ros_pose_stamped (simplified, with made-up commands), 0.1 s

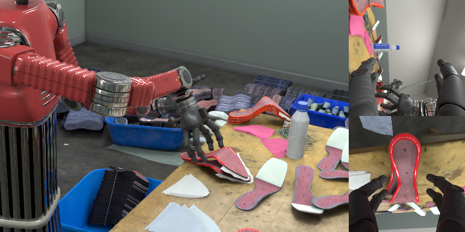R 623 -121 42, 47 -21 -86, 45 89 3, 85, tips 18 -51 147, 18 50 147, -18 53 147, -18 -53 147. L 602 126 115, 85 -36 37, -33 18 93, 126, tips 18 74 147, 18 -74 147, -18 -74 147, -18 74 147. Camera 603 -1710 827, -5 92 -39, 100 8 6
right_pose: {position: {x: 0.6233, y: -0.1209, z: 0.0416}, orientation: {x: 0.224, y: 0.938, z: -0.047, w: 0.260}}
right_gripper: {position: 0.0848}
right_thumb: {thumb_x: 0.0184, thumb_y: -0.0509, thumb_z: 0.1465}
right_index: {index_x: 0.0184, index_y: 0.0500, index_z: 0.1468}
right_middle: {middle_x: -0.0184, middle_y: 0.0533, middle_z: 0.1467}
right_ring: {ring_x: -0.0184, ring_y: -0.0529, ring_z: 0.1468}
left_pose: {position: {x: 0.6021, y: 0.1264, z: 0.1150}, orientation: {x: 0.461, y: 0.318, z: 0.445, w: 0.699}}
left_gripper: {position: 0.1261}
left_thumb: {thumb_x: 0.0184, thumb_y: 0.0738, thumb_z: 0.1469}
left_index: {index_x: 0.0184, index_y: -0.0743, index_z: 0.1467}
left_middle: {middle_x: -0.0184, middle_y: -0.0742, middle_z: 0.1470}
left_ring: {ring_x: -0.0184, ring_y: 0.0744, ring_z: 0.1468}

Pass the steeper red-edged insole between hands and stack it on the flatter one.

right_pose: {position: {x: 0.6232, y: -0.1220, z: 0.0650}, orientation: {x: 0.225, y: 0.938, z: -0.048, w: 0.260}}
right_gripper: {position: 0.1048}
right_thumb: {thumb_x: 0.0184, thumb_y: -0.0619, thumb_z: 0.1465}
right_index: {index_x: 0.0184, index_y: 0.0620, index_z: 0.1468}
right_middle: {middle_x: -0.0184, middle_y: 0.0653, middle_z: 0.1467}
right_ring: {ring_x: -0.0184, ring_y: -0.0649, ring_z: 0.1468}
left_pose: {position: {x: 0.6020, y: 0.1265, z: 0.1151}, orientation: {x: 0.461, y: 0.318, z: 0.445, w: 0.699}}
left_gripper: {position: 0.1259}
left_thumb: {thumb_x: 0.0184, thumb_y: 0.0737, thumb_z: 0.1470}
left_index: {index_x: 0.0184, index_y: -0.0742, index_z: 0.1468}
left_middle: {middle_x: -0.0184, middle_y: -0.0735, middle_z: 0.1472}
left_ring: {ring_x: -0.0184, ring_y: 0.0743, ring_z: 0.1469}
